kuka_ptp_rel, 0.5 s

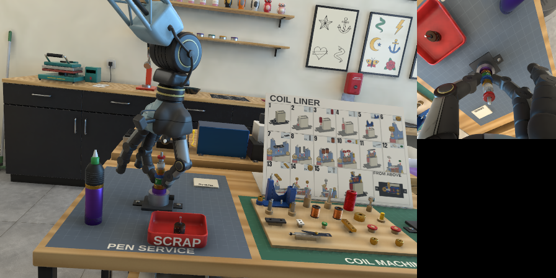R joints 34 54 42 93 -40 51 -103, 773 -62 72, -3 5 -100, -58 81 6, 14, tips 0 -20 175, 30 95 176, 0 18 177, -30 95 177. Torso joints 567. Base. Camera 579 -751 334, 39 89 -22, 92 -38 11

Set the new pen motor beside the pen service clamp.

PTP_REL {A1 -0.34, A2 0.70, A3 -0.45, A4 -0.25, A5 -0.33, A6 -0.46, A7 0.12}
GRIP(0.0)
SET_thumb({thumb_x 0.0, thumb_y -5.3, thumb_z 2.1})
SET_middle({middle_x 0.0, middle_y 7.8, middle_z 5.5})
